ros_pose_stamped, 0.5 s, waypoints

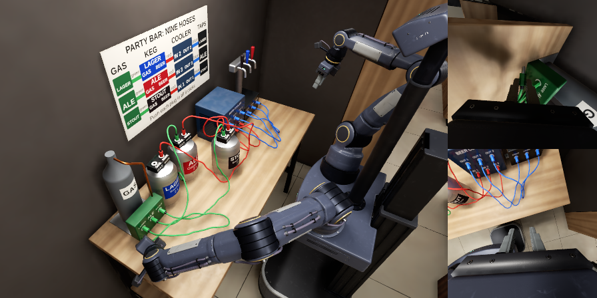R 276 -331 1163, 25 -5 -97, -21 -98 0, 31. L 570 537 843, 62 -38 -69, 76 9 64, 14. Base. Camera 106 814 1759, 36 -64 -68, -86 -50 1
right_pose: {position: {x: 0.2761, y: -0.3310, z: 1.1629}, orientation: {x: 0.986, y: -0.102, z: 0.127, w: 0.014}}
right_gripper: {position: 0.0308}
left_pose: {position: {x: 0.5695, y: 0.5367, z: 0.8427}, orientation: {x: 0.667, y: 0.631, z: 0.103, w: 0.383}}
left_gripper: {position: 0.0138}
base: {forward: 0.0000, left: 0.0000, turn_left: 0.000}

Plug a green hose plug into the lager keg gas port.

right_pose: {position: {x: 0.2761, y: -0.3311, z: 1.1629}, orientation: {x: 0.986, y: -0.103, z: 0.128, w: 0.014}}
left_pose: {position: {x: 0.5186, y: 0.5531, z: 0.9943}, orientation: {x: 0.543, y: 0.739, z: 0.000, w: 0.399}}
left_gripper: {position: 0.0000}
base: {forward: 0.0001, left: 0.0000, turn_left: 0.000}
